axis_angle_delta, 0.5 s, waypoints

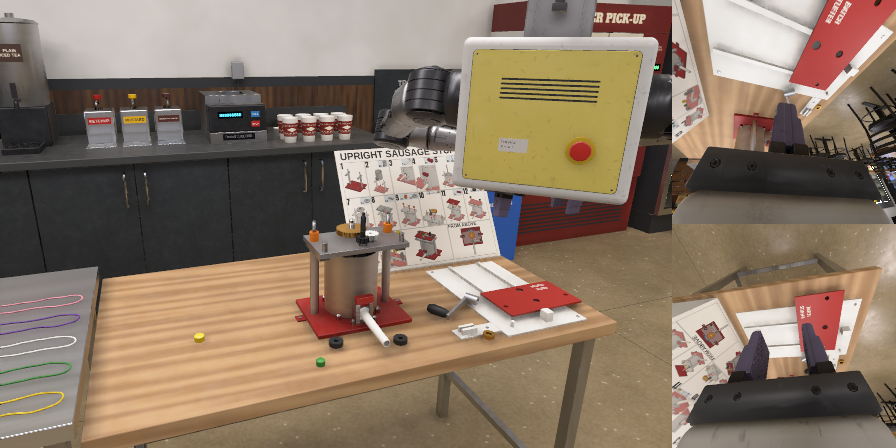R 398 -60 235, 5 5 -100, -69 -72 -8, 43. L 321 94 216, -25 3 -97, -57 -81 12, 0. Base. Camera -1056 -45 631, 86 39 -33, 42 -91 1

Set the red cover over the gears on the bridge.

right position: -11.9 -1.2 -6.8; rotation: 0.72 -0.69 -0.06 4.9; gripper: 0.0
left position: -1.3 -3.1 -11.6; rotation: -0.85 -0.32 -0.42 13.4
base: 0.0 0.0 0.0
